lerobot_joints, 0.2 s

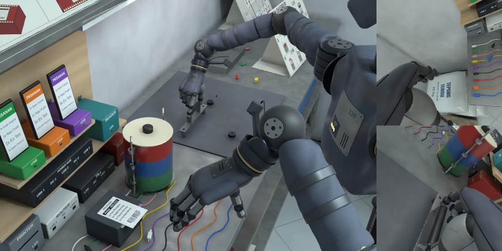R joints 89 85 -119 69 144 -61 -99, 414 -558 80, 0 0 -100, 50 87 0, 61, tips 15 -6 124, 15 97 125, 7 43 69, -10 40 61, -21 39 55. L joints 75 61 -42 123 71 -102 50, 475 270 375, 0 0 -100, -100 0 0, 96, tips 15 12 123, 21 -106 124, 4 -106 125, -13 -107 122, -28 -104 102. Torso joints 786. Base. Camera 574 861 973, -8 -82 -56, -100 8 2
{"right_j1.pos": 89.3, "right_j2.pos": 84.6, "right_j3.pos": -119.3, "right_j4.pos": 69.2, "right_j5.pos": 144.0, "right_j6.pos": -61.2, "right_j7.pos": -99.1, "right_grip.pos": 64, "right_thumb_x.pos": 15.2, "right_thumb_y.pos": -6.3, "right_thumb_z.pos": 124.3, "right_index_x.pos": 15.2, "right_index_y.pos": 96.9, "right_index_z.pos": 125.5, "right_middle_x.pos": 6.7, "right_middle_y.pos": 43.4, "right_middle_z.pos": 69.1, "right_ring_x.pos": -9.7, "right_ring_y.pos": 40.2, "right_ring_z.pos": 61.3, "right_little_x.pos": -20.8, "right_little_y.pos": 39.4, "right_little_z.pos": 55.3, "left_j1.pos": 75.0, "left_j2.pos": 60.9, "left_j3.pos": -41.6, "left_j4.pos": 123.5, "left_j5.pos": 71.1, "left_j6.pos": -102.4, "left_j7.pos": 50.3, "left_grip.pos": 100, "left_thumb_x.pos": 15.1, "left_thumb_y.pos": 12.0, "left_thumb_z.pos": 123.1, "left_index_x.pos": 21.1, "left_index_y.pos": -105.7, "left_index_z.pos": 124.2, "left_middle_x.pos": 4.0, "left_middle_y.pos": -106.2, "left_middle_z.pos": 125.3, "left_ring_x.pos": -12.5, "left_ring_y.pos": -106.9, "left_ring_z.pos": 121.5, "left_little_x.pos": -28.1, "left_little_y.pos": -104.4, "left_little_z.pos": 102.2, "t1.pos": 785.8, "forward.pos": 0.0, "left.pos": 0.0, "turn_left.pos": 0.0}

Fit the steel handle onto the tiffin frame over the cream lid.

{"right_j1.pos": 89.3, "right_j2.pos": 84.6, "right_j3.pos": -119.3, "right_j4.pos": 69.2, "right_j5.pos": 144.1, "right_j6.pos": -61.2, "right_j7.pos": -99.3, "right_grip.pos": 49, "right_thumb_x.pos": 15.2, "right_thumb_y.pos": 14.1, "right_thumb_z.pos": 126.8, "right_index_x.pos": 15.8, "right_index_y.pos": 79.0, "right_index_z.pos": 127.1, "right_middle_x.pos": 6.7, "right_middle_y.pos": 43.4, "right_middle_z.pos": 66.1, "right_ring_x.pos": -9.8, "right_ring_y.pos": 40.2, "right_ring_z.pos": 58.3, "right_little_x.pos": -20.8, "right_little_y.pos": 39.4, "right_little_z.pos": 53.3, "left_j1.pos": 75.0, "left_j2.pos": 60.9, "left_j3.pos": -41.6, "left_j4.pos": 123.5, "left_j5.pos": 71.1, "left_j6.pos": -102.4, "left_j7.pos": 50.3, "left_grip.pos": 100, "left_thumb_x.pos": 15.1, "left_thumb_y.pos": 12.0, "left_thumb_z.pos": 123.1, "left_index_x.pos": 21.1, "left_index_y.pos": -105.7, "left_index_z.pos": 124.2, "left_middle_x.pos": 4.0, "left_middle_y.pos": -106.2, "left_middle_z.pos": 125.3, "left_ring_x.pos": -12.5, "left_ring_y.pos": -106.9, "left_ring_z.pos": 121.5, "left_little_x.pos": -28.1, "left_little_y.pos": -104.4, "left_little_z.pos": 102.2, "t1.pos": 785.8, "forward.pos": 0.0, "left.pos": 0.0, "turn_left.pos": 0.0}
